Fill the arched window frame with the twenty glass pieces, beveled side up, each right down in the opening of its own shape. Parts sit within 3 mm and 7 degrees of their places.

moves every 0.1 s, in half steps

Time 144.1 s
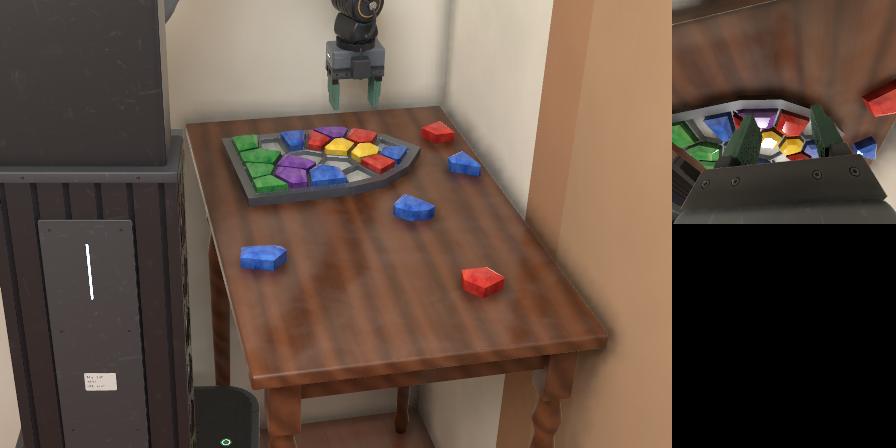C530 R520708718499600500596501527061e463603681

R636502508499448497500
R634508507499448497500
R626516506501450498500
R602528505501460498500
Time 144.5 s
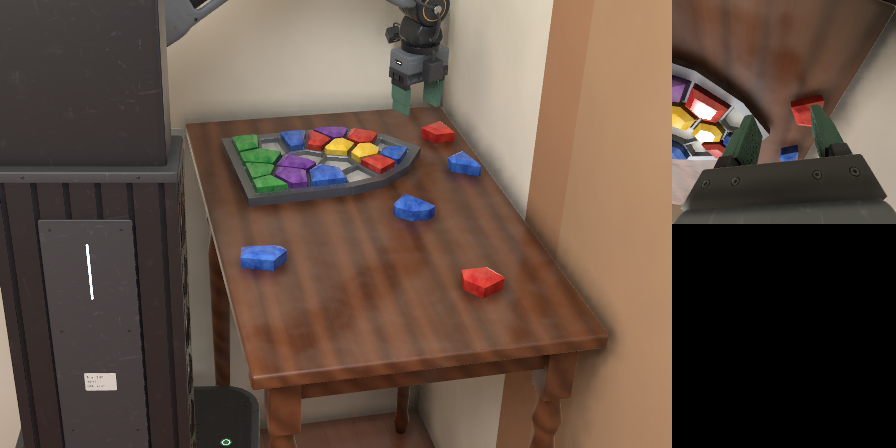C530 R548711720499600500579501561061e479621683

R576534506499470497500
R543526505499482497500
R518516503
hold
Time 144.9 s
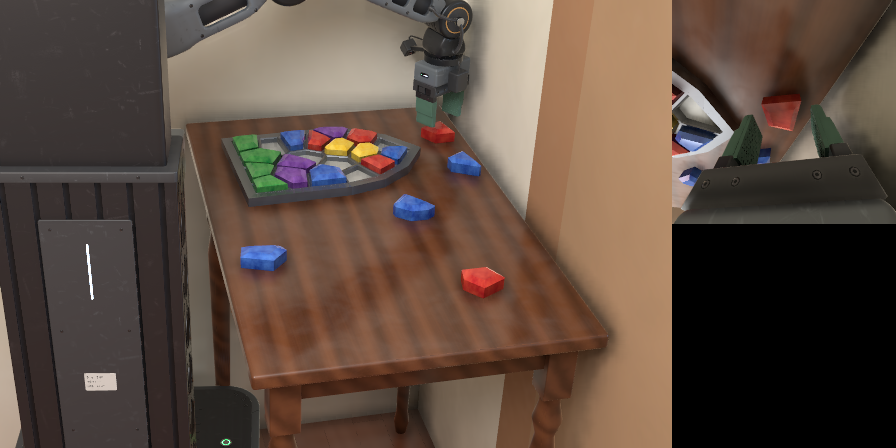C530 R556715720500600500572500569061e485634684

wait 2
R500500500
hold
R500508500
R498516499
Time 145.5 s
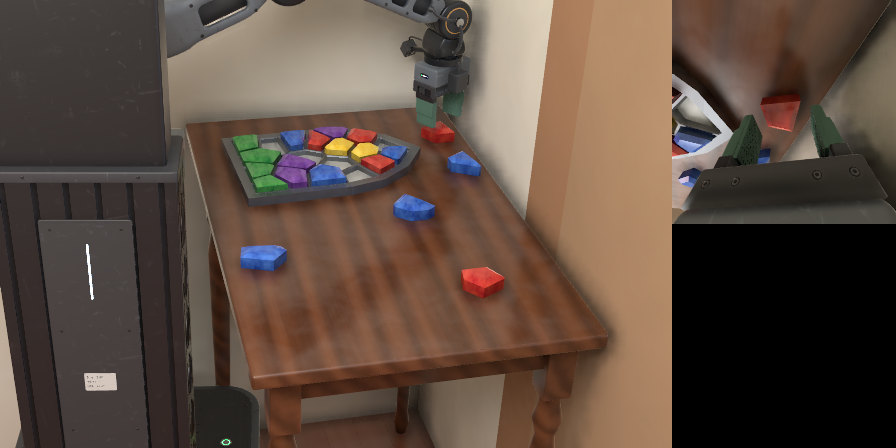C530 R556716720500600500572500569061e485635684

R498522499
R498524499
R500520500
R500514500500500500479
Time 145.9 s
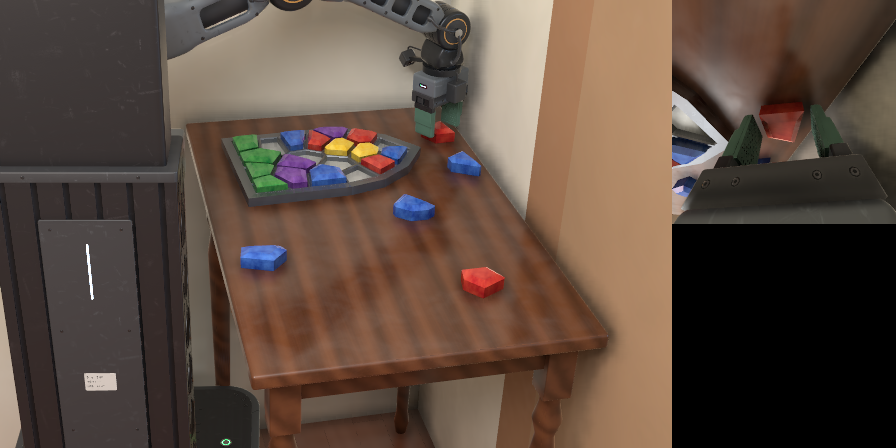C530 R556721720500600500572500569061e486637685

hold
hold
hold
hold
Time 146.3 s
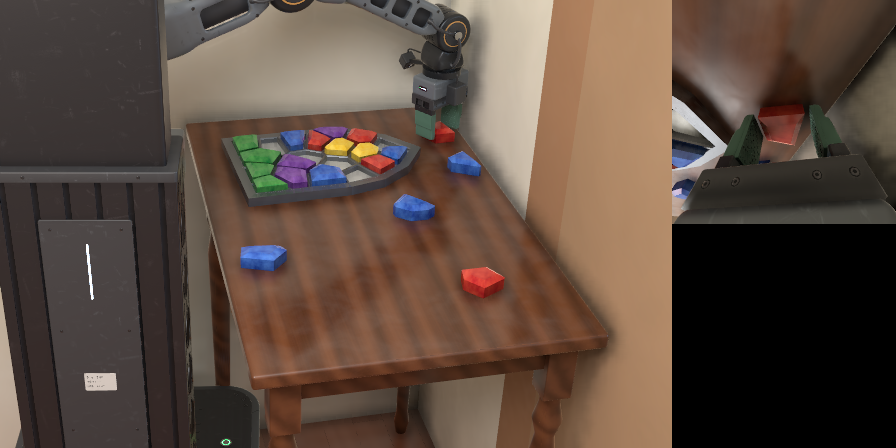C530 R556722720500600500572500569054e486637685

hold
hold
hold
hold
R500494500
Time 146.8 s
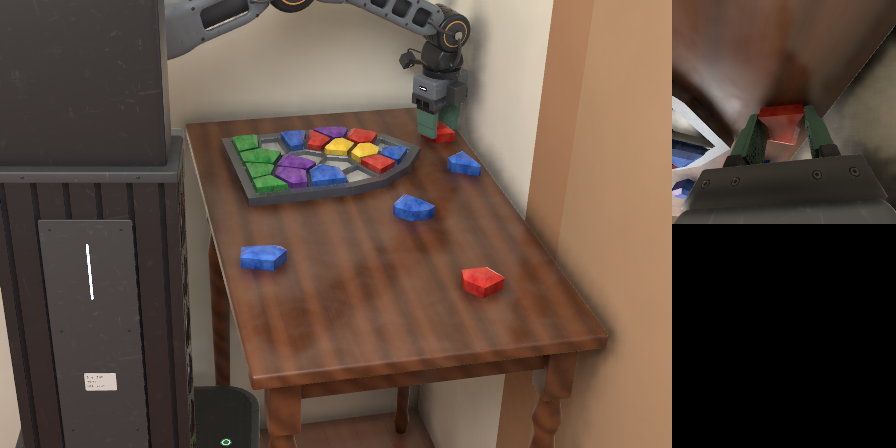C530 R556722720500600500572500569048e486637685

R500484500
R500464500
R498448499
R492442492500508500500
